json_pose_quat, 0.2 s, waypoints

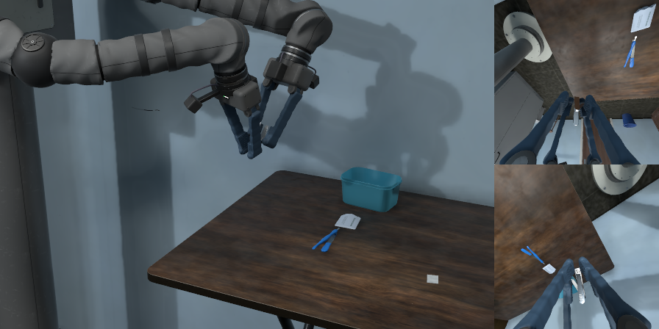R 632 127 171, -1 34 -94, -97 23 9, 10. L 638 160 188, -12 -49 -86, 97 -23 0, 34. Camera 1487 -1040 678, -56 75 -35, 80 59 0
{"right": {"position": [0.632, 0.127, 0.171], "rotation": [0.103, -0.603, 0.779, 0.141], "gripper": 0.010}, "left": {"position": [0.638, 0.160, 0.188], "rotation": [0.162, 0.758, 0.598, -0.205], "gripper": 0.034}}

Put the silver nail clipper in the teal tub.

{"right": {"gripper": 0.000}, "left": {"position": [0.638, 0.158, 0.186], "rotation": [0.161, 0.758, 0.598, -0.203]}}
